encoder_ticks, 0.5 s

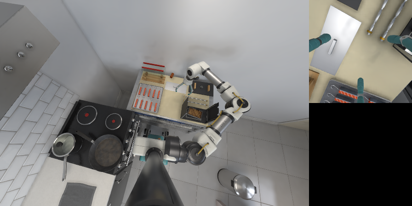R joints 97 46 -99 86 -86 85 48, 573 -207 136, 1 0 -100, -99 14 -1, 131, tips 0 -76 199, 60 35 200, -60 35 199. Torso joints 404. Camera 45 0 1043, 36 6 -93, 14 -99 0
3148,2569,918,3027,1067,3011,2595,131,0,-76,199,60,35,200,-60,35,199,404

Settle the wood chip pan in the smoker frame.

3257,2734,961,3198,1123,3142,2645,137,0,-75,199,64,37,200,-64,37,199,405
